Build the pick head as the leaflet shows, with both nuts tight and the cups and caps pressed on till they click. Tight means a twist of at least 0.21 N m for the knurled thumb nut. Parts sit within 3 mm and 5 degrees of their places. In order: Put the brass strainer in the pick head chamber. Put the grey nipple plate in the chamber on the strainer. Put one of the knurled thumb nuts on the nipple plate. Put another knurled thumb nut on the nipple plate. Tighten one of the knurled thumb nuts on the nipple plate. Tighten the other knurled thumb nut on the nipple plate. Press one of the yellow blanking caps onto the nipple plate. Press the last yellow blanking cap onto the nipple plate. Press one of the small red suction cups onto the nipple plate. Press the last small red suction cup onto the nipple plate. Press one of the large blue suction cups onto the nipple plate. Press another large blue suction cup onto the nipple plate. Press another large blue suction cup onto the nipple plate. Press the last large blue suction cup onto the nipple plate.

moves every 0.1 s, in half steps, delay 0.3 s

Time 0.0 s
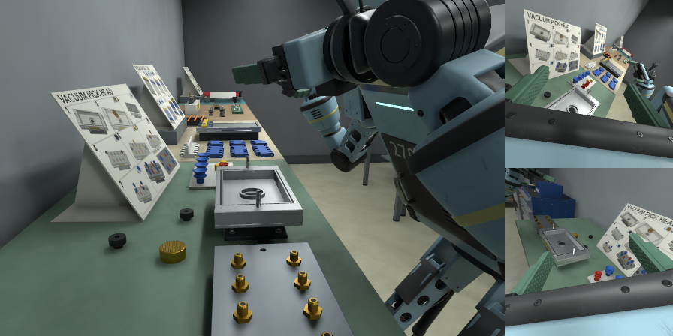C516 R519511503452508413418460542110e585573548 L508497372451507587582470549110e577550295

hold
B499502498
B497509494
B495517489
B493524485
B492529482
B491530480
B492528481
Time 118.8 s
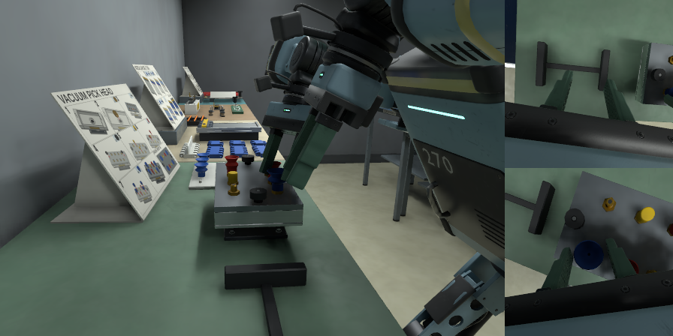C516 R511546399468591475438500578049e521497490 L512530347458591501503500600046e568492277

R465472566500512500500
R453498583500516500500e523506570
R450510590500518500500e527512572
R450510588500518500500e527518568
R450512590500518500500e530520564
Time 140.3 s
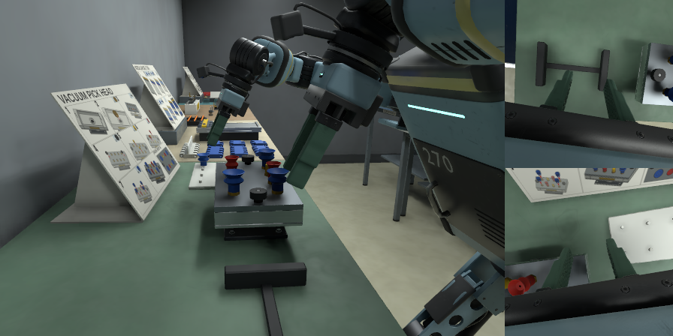C516 R475543459458590494487500599049e540502526 L512530347458591501503500600046e568492277

R474522606500524500500e531508526
R474520606500524502500e527508524
R474522606502522502500
R472520603502522500500
R475522598500522500500
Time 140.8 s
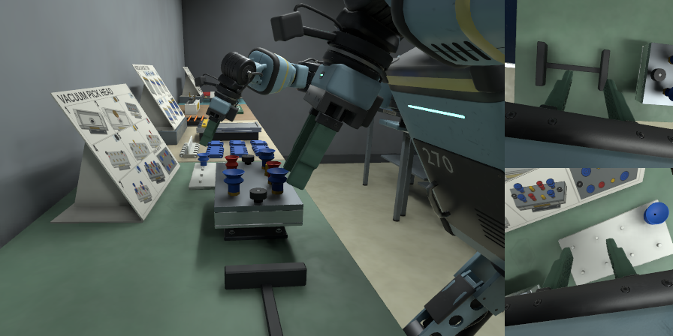C516 R467549488458590504509500600049e549507536 L512530347458591501503500600046e568492277

R478524588500520502500
R486526559500512500500
R494526528502506500500
R497518508
hold
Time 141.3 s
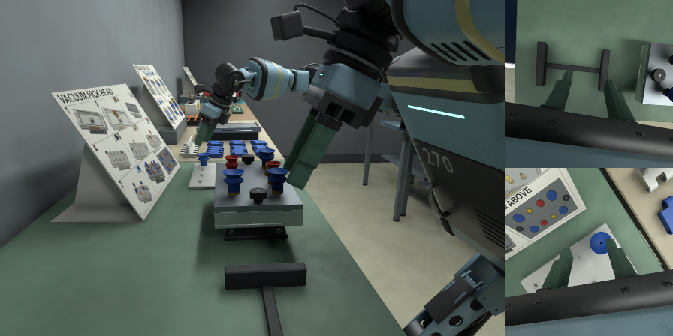C516 R460556515459590513530500595049e554510539 L512530347458591501503500600046e568492277

hold
hold
R500510498
R500522498
R500532498
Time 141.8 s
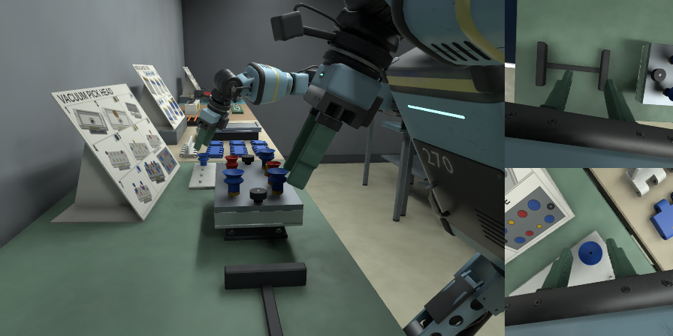C516 R459560519459590514532500595049e554511540 L512530347458591501503500600046e568492277

R500534498
R500532500
R500524500
R500514500
hold
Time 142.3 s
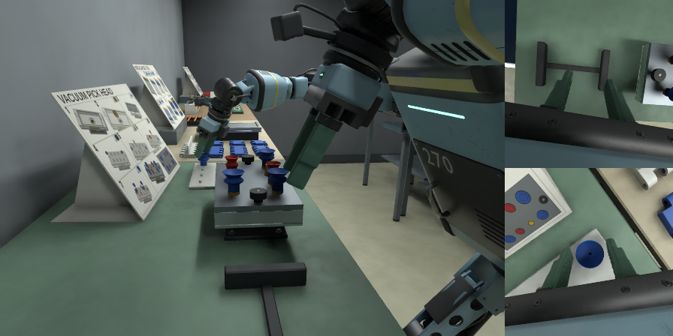C516 R459567519459590514532500595049e554513540 L512530347458591501503500600046e568492277

hold
R500498500500500500460
R500498500500500500460
R500500500500500500460
R500500500500500500490
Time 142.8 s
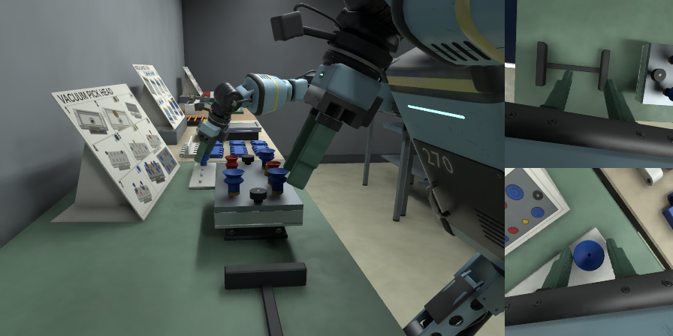C516 R459569519459590514532500595049e554514539 L512530347458591501503500600046e568492277

R500502500500500500490
R500502500498500500490
R500502500498500500490
R500502500500500500490
R500502500500500500490
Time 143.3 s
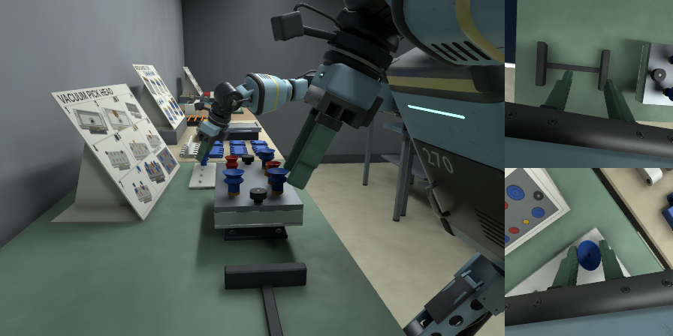C516 R459569519459590514532500595030e554514539 L512530347458591501503500600046e568492277

R500502500500500500490
R500502500500500500490
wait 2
R500486500
R503470494e500484500
R510460471500494500500
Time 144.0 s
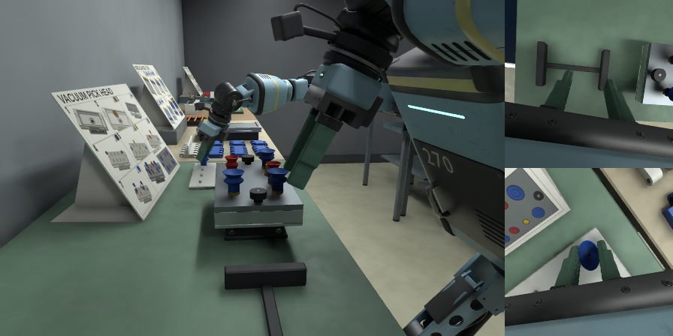C516 R460569519459590514532500595025e554514540 L512530347458591501503500600046e568492277

R519460444500490500500
R526464423500488500500
R530468409500486498500
R530472405500484498500
R530472405500484500500e482482486
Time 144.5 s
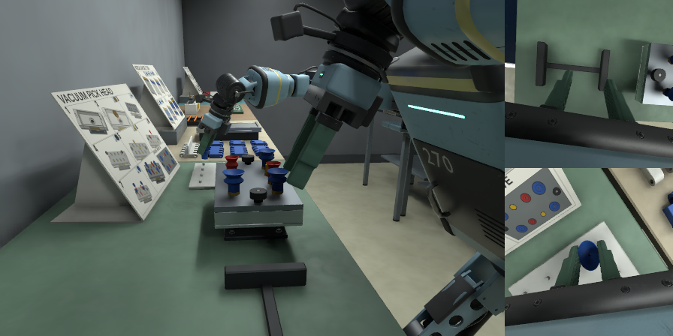C516 R462562512458590513528500596025e554511540 L512530347458591501503500600046e568492277

R532470405498484500500e480480483
R532472405498484500500e475482479
R532474407500484500500
R532472405500484500500
R532472405500484498500
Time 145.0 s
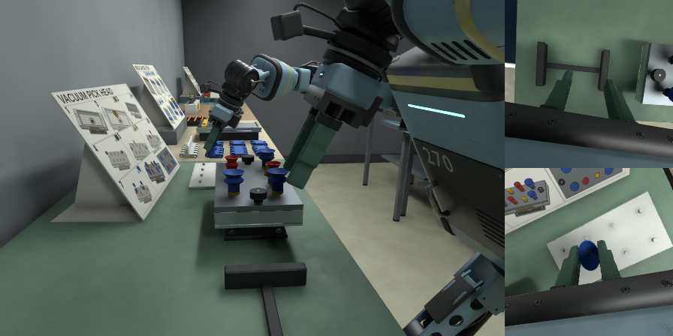C516 R470553487457590506514500599025e550508536 L512530347458591501503500600046e568492277

R532472405500484498500
R532470405498484500500e467474459
R532472407498484500500
R531476413500484500500
R526480423500486500500
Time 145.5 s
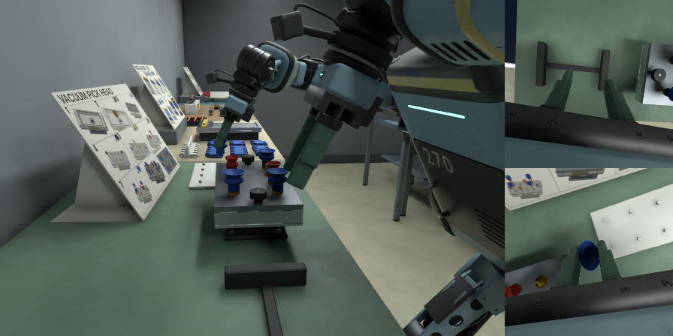C516 R480545461457590500499499600025e541503528 L512530347458591501503500600046e568492277

R517498448500492500500
R509516475500496500500
R505516491
R500506498498500500490
R498500500500500500490
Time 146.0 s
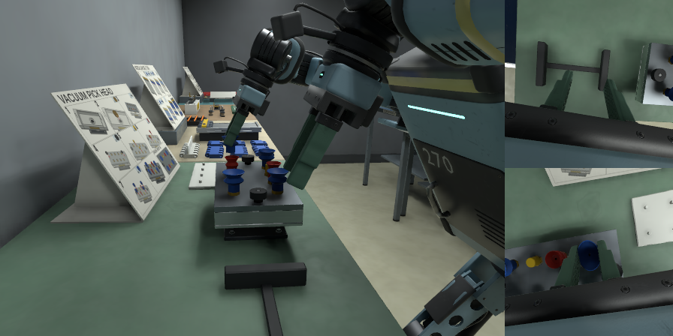C516 R487540439457590495487500599026e533498516 L512530347458591501503500600046e568492277

R500500502500500500490
R500500500500500500490
R500500500500500500490
R500498500500500500490
R500498500500500500490
